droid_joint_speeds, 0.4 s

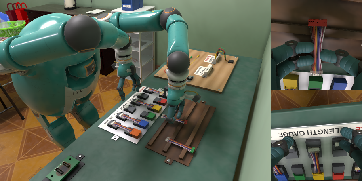R joints 137 20 -93 111 98 -72 26, 315 104 38, 11 -4 -99, -2 100 -4, 76, tips 0 -47 146, 12 46 147, -12 46 146. L joints 121 45 -92 84 -79 76 -20, 561 62 27, 1 0 -100, 13 -99 0, 8, tips 0 13 129, 12 -12 131, -12 -12 131. Torso joints 380. Base. Camera 804 -480 532, -52 67 -54, 81 59 -4

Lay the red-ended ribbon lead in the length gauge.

[0.00, 0.00, 0.00, 0.00, 0.00, 0.00, 0.00, 0.39, 0.000, 0.000, 0.000, 0.000, 0.000, 0.000, 0.000, 0.000, 0.000, 0.02, 0.54, -0.07, 0.96, -0.12, -0.13, 0.34, 1.00, 0.000, 0.000, 0.000, 0.000, 0.000, 0.000, 0.000, 0.000, 0.000, 0.001, 0.000, 0.000, 0.000]
